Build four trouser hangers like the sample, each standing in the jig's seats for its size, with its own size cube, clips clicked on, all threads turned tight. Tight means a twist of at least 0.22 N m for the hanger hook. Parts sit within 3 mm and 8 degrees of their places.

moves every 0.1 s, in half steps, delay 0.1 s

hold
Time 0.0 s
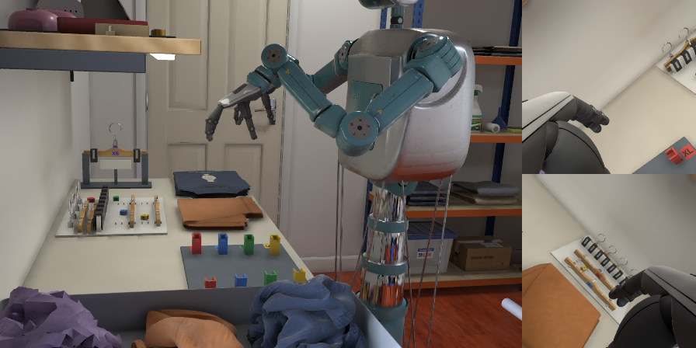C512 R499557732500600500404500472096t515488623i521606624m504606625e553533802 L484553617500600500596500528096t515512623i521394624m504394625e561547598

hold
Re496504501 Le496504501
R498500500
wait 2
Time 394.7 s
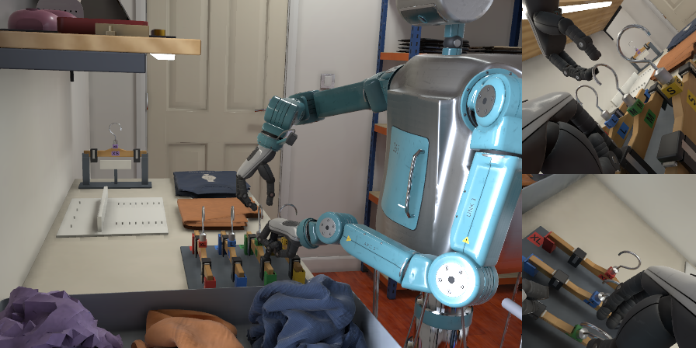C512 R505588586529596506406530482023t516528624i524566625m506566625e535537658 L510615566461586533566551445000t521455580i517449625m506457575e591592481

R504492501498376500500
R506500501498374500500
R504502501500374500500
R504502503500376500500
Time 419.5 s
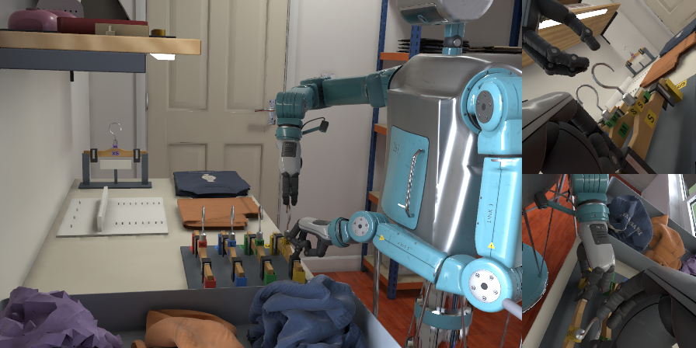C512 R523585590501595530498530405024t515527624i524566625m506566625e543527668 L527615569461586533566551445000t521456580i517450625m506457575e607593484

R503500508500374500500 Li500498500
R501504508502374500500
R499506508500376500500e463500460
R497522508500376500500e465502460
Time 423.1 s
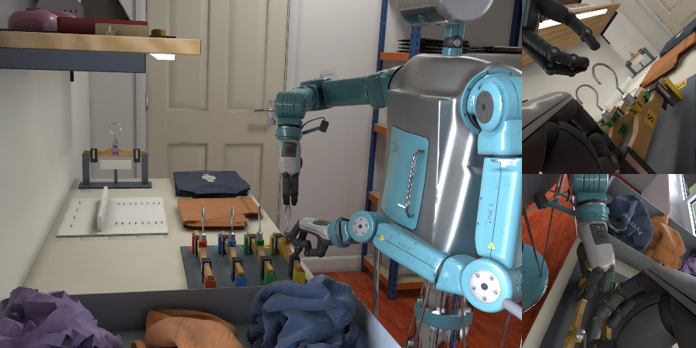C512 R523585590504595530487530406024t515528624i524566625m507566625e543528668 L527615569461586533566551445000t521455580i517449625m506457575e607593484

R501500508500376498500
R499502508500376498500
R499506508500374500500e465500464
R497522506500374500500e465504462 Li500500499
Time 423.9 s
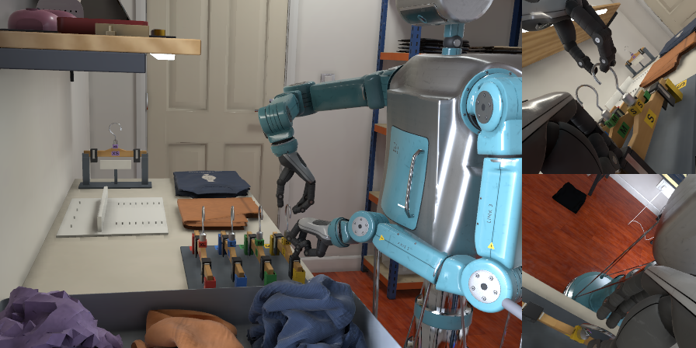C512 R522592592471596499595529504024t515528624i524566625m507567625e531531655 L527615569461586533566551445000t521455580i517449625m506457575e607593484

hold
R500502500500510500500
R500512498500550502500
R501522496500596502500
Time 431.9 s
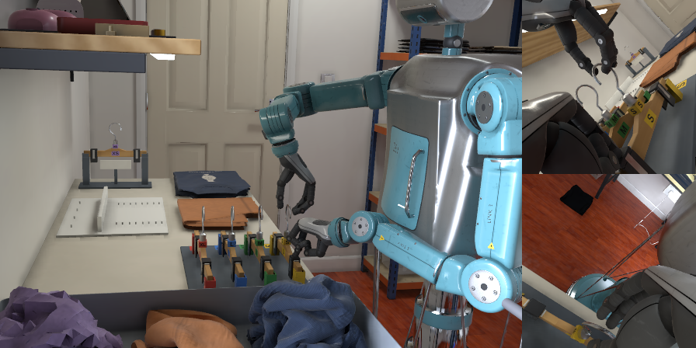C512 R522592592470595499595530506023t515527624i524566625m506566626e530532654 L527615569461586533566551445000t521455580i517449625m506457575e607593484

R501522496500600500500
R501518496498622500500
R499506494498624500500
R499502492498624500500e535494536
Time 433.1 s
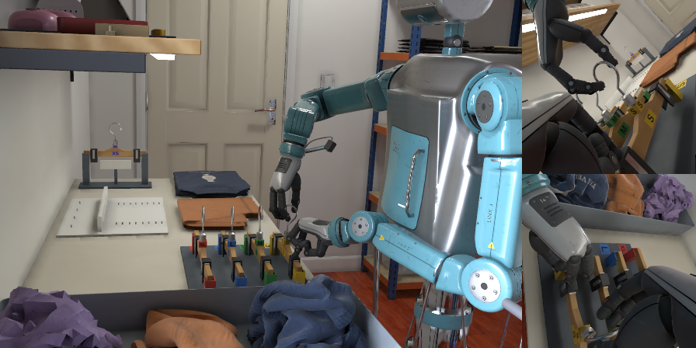C512 R522595590521595521430530435024t514527624i524566625m506566625e545535667 L527615569461586533566551445000t521455580i517449625m506457575e607593484

R492500503498626500500t502501500e479522474
R493500505500624500500e473530465
R495500505502624500500e470536457
R497502506502626500500
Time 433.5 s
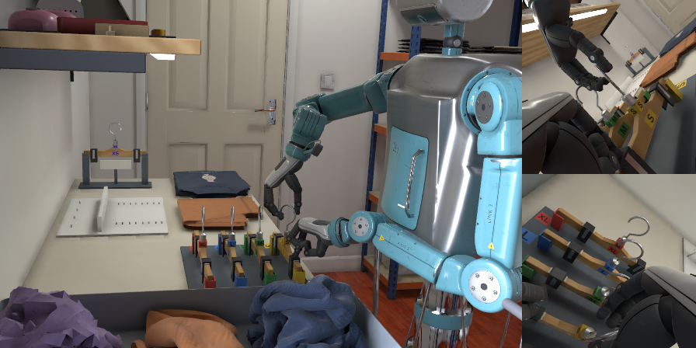C512 R521595590529596496405530513024t514527624i524566625m506566625e541540663 L527615569461586533566551445000t521455580i517449625m506457575e607593484

R499500506502610500500t502501500m500500501e465506460
R500498502502526500500e476470489
R498490496502436500500t502501500
R501474496500386498500
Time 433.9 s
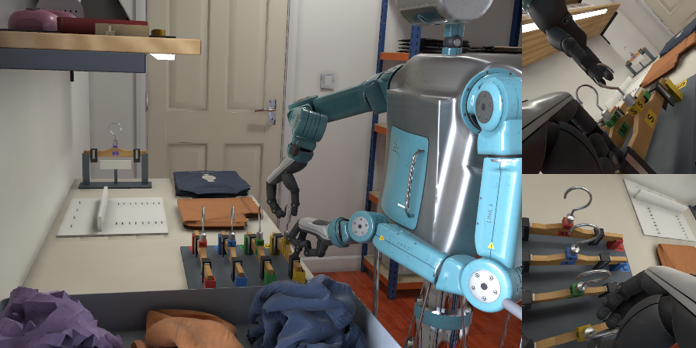C512 R521595590523596482424529558024t515527624i524566625m506567626e535542656 L527615569461586533566551445000t521455580i517449625m506457575e607593484

R503460496500376498500t499500500
R503456496500376500500m500500499
R505464495500376500500
R506480497500376498500
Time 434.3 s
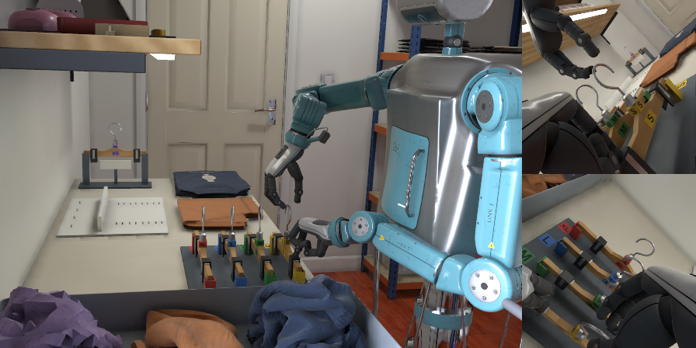C512 R522587590528596509409529472023t515528624i524566625m506566625e540533664 L527615569461586533566551445000t521455580i517449625m506457575e607593484

R504494499500376498500
R504500501500374500500 Li500501499
R504500503498374500500
R505500505498376500500e487492490
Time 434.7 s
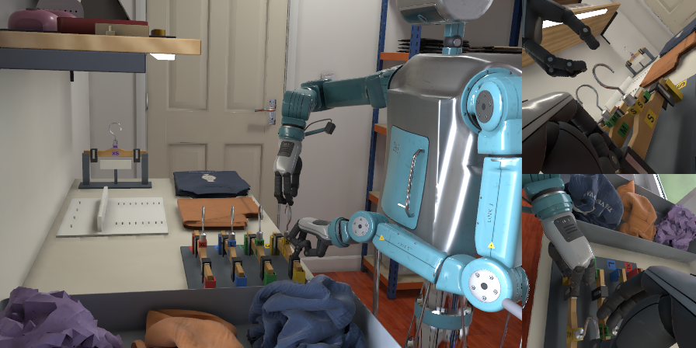C512 R523585590510595528465530411023t515528624i524566625m506566625e543529668 L527615569461586533566551445000t521455580i517449625m506457575e607593484

R505502505500376500500
R503502506500376500500
R501500506500374500500
R499502508500374500500
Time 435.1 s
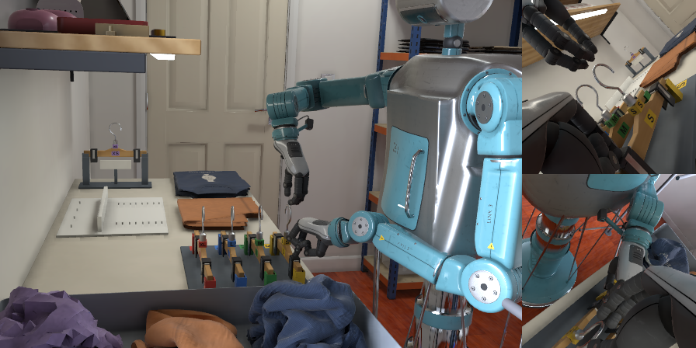C512 R523585591485596526546530416023t515528624i524566625m506566625e540529665 L527615569461586533566551445000t521455580i517449625m506457575e607593484

R497510508500376500500e465502462
R497530506502376500500e465504460
R497548504502392500500
R498548500500474500500
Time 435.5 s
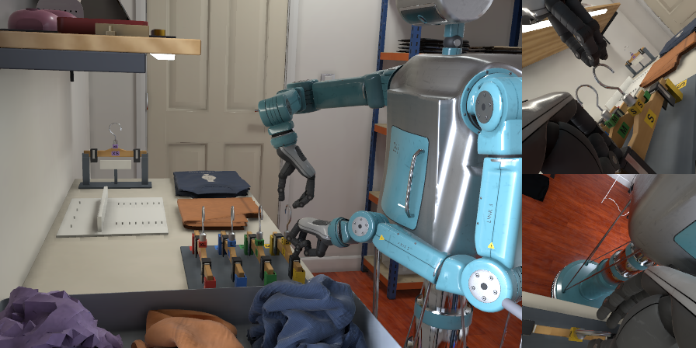C512 R522589592471595505594530483023t515528624i524566625m506566625e533529658 L527615569461586533566551445000t521455580i517449625m506457575e607593484

R500534498500564500500
R501518496500614500500
R501508494500624500500
R497502492500624502500 Li500500499
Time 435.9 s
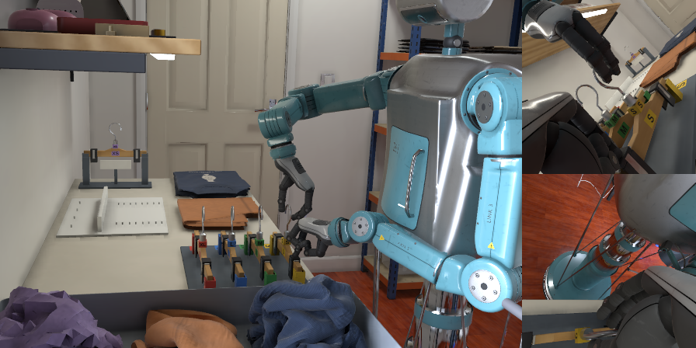C512 R522595592476595517578530445023t515528624i524566625m506566625e534533659 L527615569461586533566551445000t521455580i517449625m506457575e607593484

R495500493500624502500e533492534
R495500495498624500500t501500500
R495500495498624500500
R494500497498626500500m500499501
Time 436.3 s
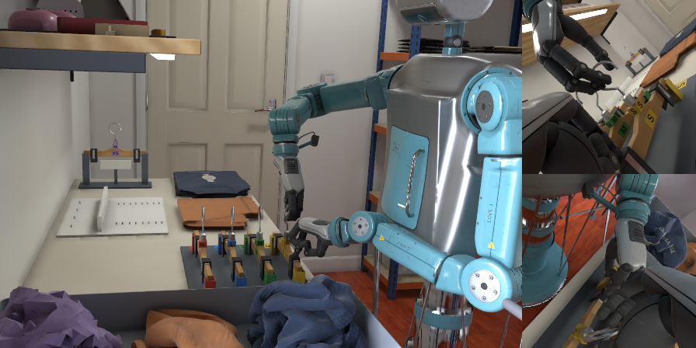C512 R523595591497595530507530405024t514527624i524566625m507567625e541533665 L527615569461586533566551445000t521455580i517449625m506457575e607593484

R492500497500626500500
R492500499500624500500
R492502501500624500500t502500500
R492502501498626500500e486520484
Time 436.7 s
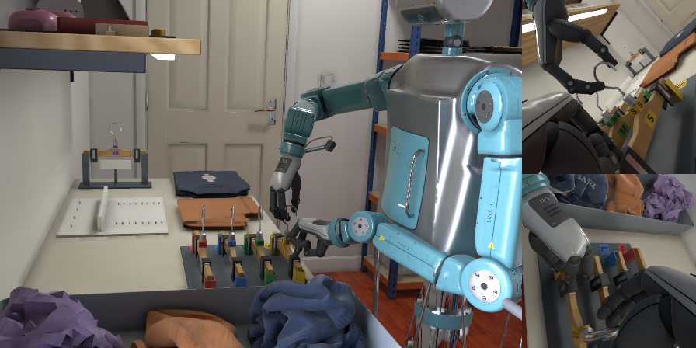C512 R522595590519595524438530428024t514527624i524566625m507567626e544535667 L527615569461586533566551445000t521455580i517449625m506457575e607593484

R492502503498626500500m499499499
R493500505500626500500e471524465
R497500504502624500500e467526460
R497500506502624500500
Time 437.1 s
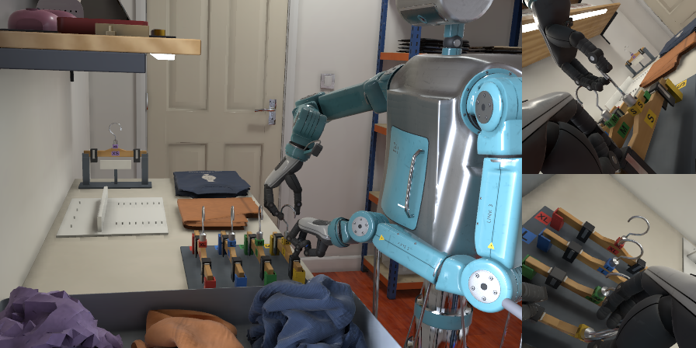C512 R521595590529596496405530514024t515527624i524566625m506566625e541540663 L527615569461586533566551445000t521455580i517449625m506457575e607593484

R499500506502608500500e465504460
R498498502502526500500e476470489
R498490496500436500500
R501474494500388498500
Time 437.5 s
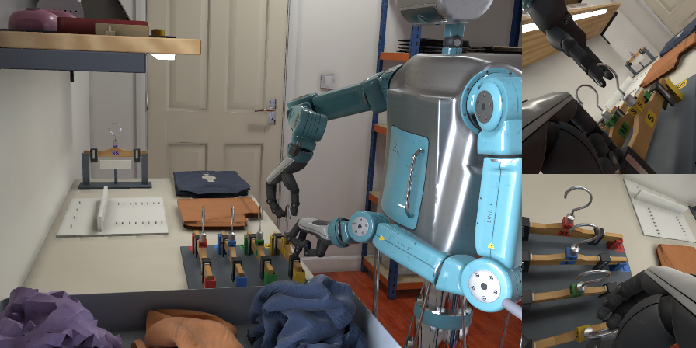C512 R521595590524596484420529552024t516527625i524566625m506566625e535540656 L527615569461586533566551445000t521455580i517449625m506457575e607593484

R503458494500376500500t499500500m501500500
R503456496500376500500
R506464497500376498500
R506480497500376498500
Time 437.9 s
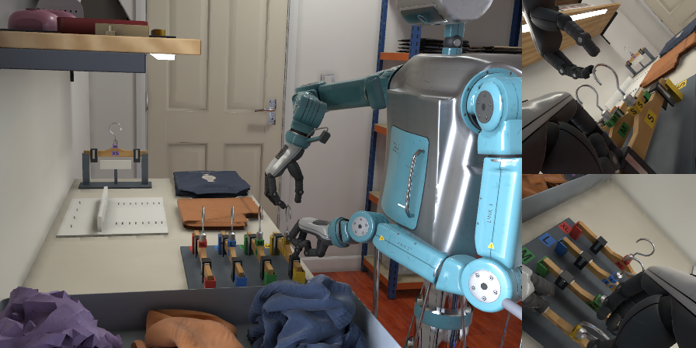C512 R522588590529596506406529482024t516527624i524566625m506566625e540531664 L527615569461586533566551445000t521455580i517449625m506457575e607593484

R504494499498376500500
R504500501498376500500
R504502503500374500500e496488501
R504502503500374500500
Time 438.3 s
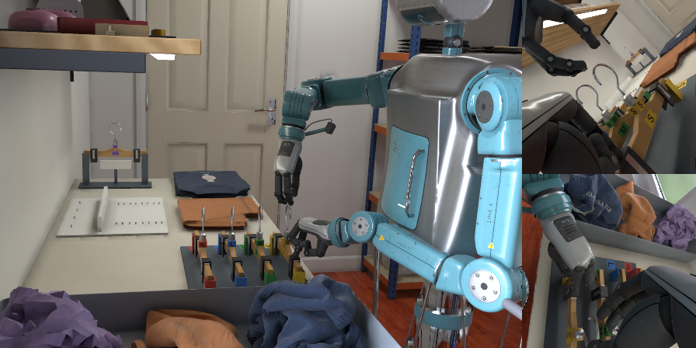C512 R523585590514596526455530416024t515527624i524566625m507566625e544528668 L527615569461586533566551445000t521455580i517449625m506457575e607593484

R502500504500376500500
R503500508500376500500
R501500508500374500500
R499504508500374500500e463500462
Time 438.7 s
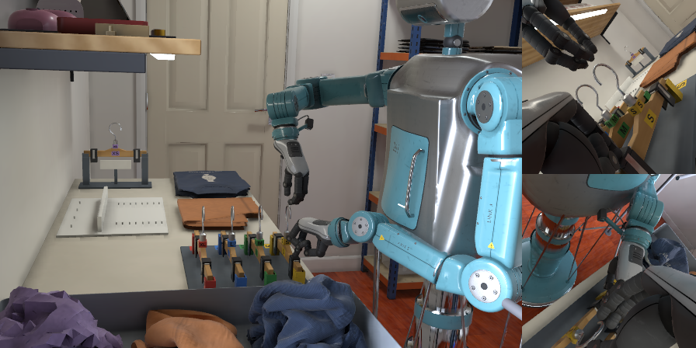C512 R523585591485595526546530417024t515527624i524566625m507566625e539527665 L527615569461586533566551445000t521455580i517449625m506457575e607593484

R497510506502376500500e460500459
R497530506502376500500e465510460
R497546506500384500500e473518463
R497536504500424498500
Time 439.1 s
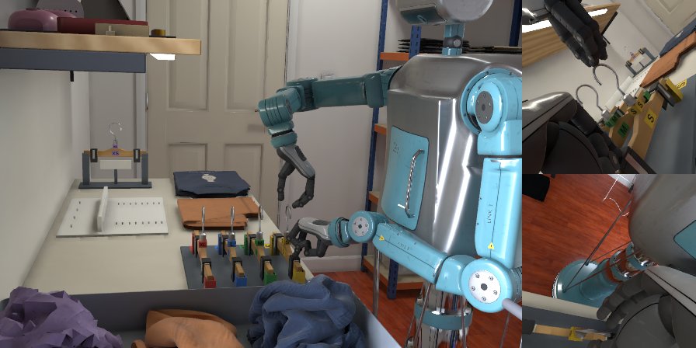C512 R522589592471595505594530484024t515527624i524566625m507566625e532528657 L527615569461586533566551445000t521455580i517449625m506457575e607593484

hold
hold
hold
R500512498500550502500
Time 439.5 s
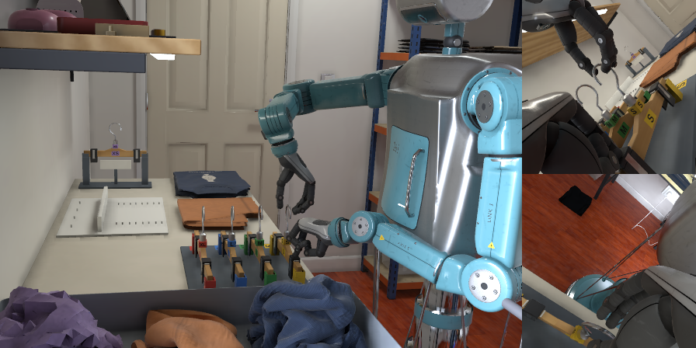C512 R522592592471596498595529506024t515527624i524566625m507566625e530530654 L527615569461586533566551445000t521455580i517449625m506457575e607593484

R501522496500598502500
R501520496500622502500
R501508494500624500500
R499502492500624500500e533496536
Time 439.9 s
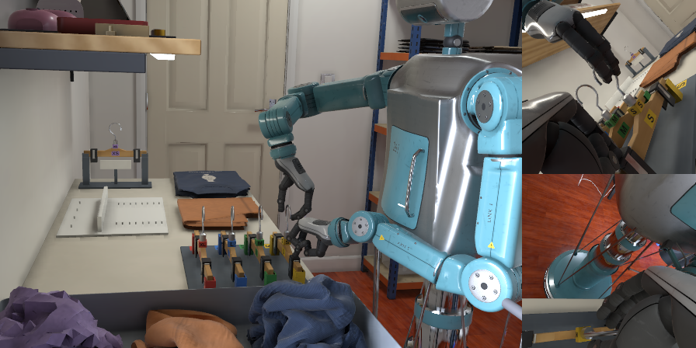C512 R522595592475595518578531446024t515527624i524566625m507566625e534532659 L527615569461586533566551445000t521455580i517449625m506457575e607593484

R497500492500624500500e530492532
R495500495500624500500t501501500m499501500
R495500495498624500500
R494500497498624500500
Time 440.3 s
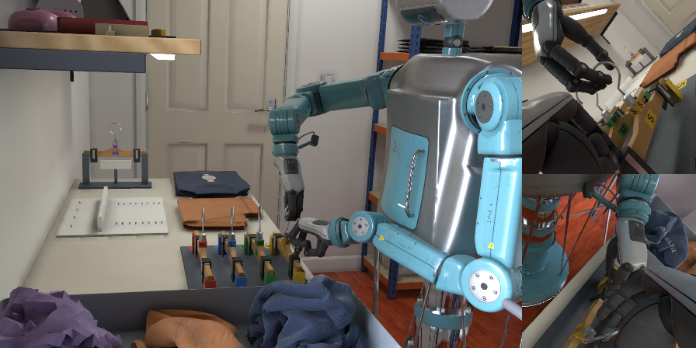C512 R523595591498595531507531405025t514526625i524566625m506566625e540531665 L527615569461586533566551445000t521455580i517449625m506457575e607593484

R492500497500624500500
R492500499500626500500
R492500499500626500500t501501499
R492500501498626500500m500499500e488520483
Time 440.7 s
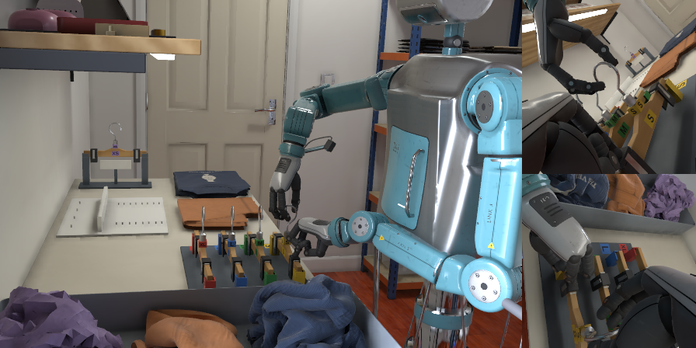C512 R522595590522595521430531435025t515527625i524566625m506567625e544534667 L527615569461586533566551445000t521455580i517449625m506457575e607593484

R492502503500624500500e479522474
R493502505500624500500t502502500e474526467
R495500505500626502500e471532461
R497500506500626502500
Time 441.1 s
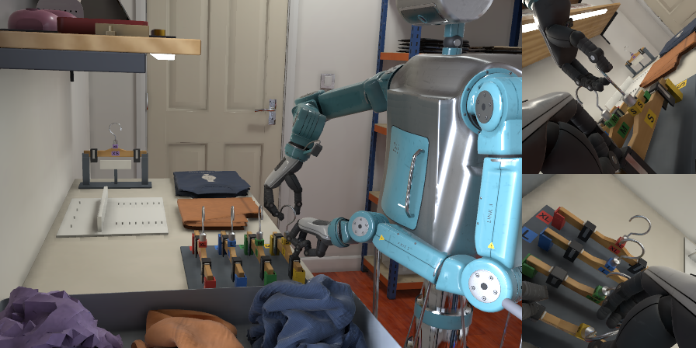C512 R521595590530595496406530513024t515527624i524566625m506567625e540538663 L527615569461586533566551445000t521455580i517449625m506457575e607593484

R497500506502608500500e471518461
R498498502502526500500
R498490496500436500500m501499500e505466522
R501474494500386498500t501500500
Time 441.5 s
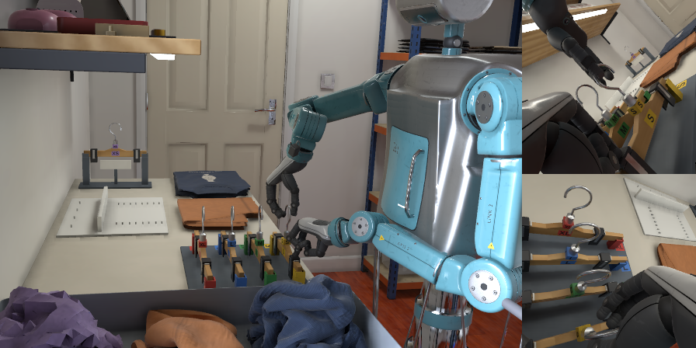C512 R521595590525596484420530552023t516528624i524566625m506566625e536542657 L527615569461586533566551445000t521455580i517449625m506457575e607593484

R501458494500376498500t499499500
R503456494500376500500
R506464497498376500500m499501500
R506480499500376500500
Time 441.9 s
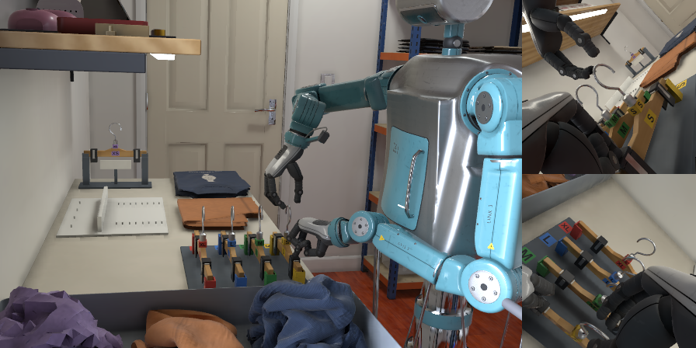C512 R522587589529595510409530472023t515528624i524566625m507566625e540533664 L527615569461586533566551445000t521455580i517449625m506457575e607593484

R504494499500376498500
R504500499500374498500
R504500503498374500500
R505500505498376500500
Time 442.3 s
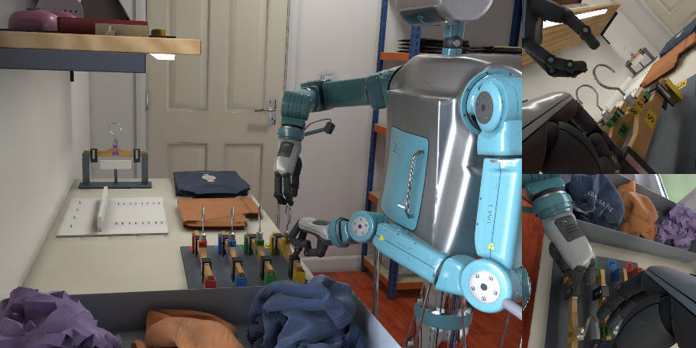C512 R523585590511595529465531411024t515528624i524566625m506567625e543529668 L527615569461586533566551445000t521455580i517449625m506457575e607593484

R505500505500376500500e478494483
R503502506500374500500
R501502506500374500500
R499504508500376500500
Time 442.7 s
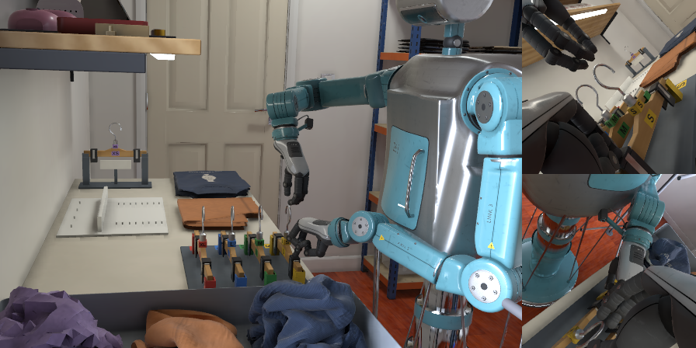C512 R523585591485595526547530417024t515528624i524566625m506567625e539528665 L527615569461586533566551445000t521455580i517449625m506457575e607593484

R497510508500376500500
R497530508502376500500e467510462
R497548506502390500500t500502500i500498500m500498500e473514465
R498546500500470500500t500507499i500496499m500496499
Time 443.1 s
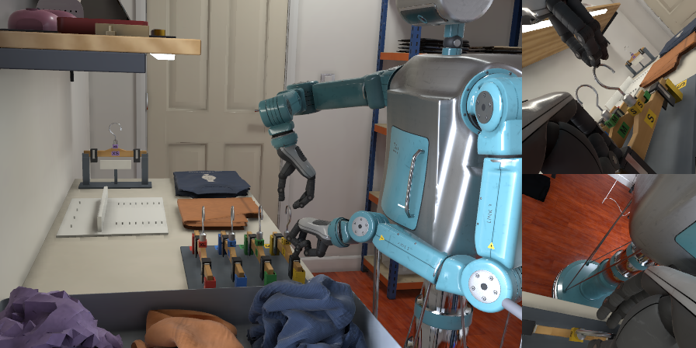C512 R522589592470595506594530484024t515528624i524566625m506567625e533530658 L527615569461586533566551445000t521455580i517449625m506457575e607593484

R501534496500558500500t500501500i500498500m500498500
R499518496500604500500t501507498i500496499m500496498
R499506494500614502500t500498500i500501500m500501500
R499502494500614500500t500498501
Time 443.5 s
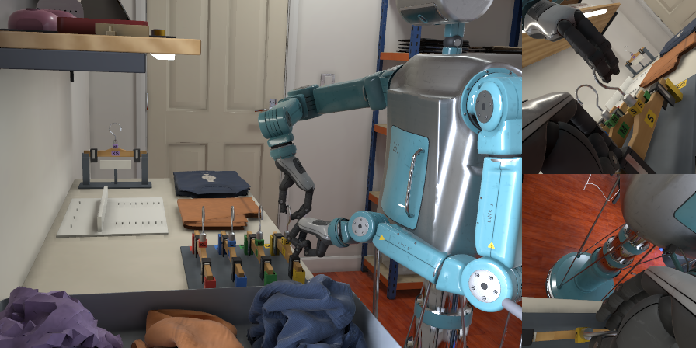C512 R522595592474595516581530450015t515532623i524562625m506563624e534534658 L527615569461586533566551445000t521455580i517449625m506457575e607593484

R497500494498614500500t500496501e530494530
R495500495498614500500t501499501
R495500495500614500500t501506499i500498500m500498500
R495502495500614500500t502512497i499495499m500496499
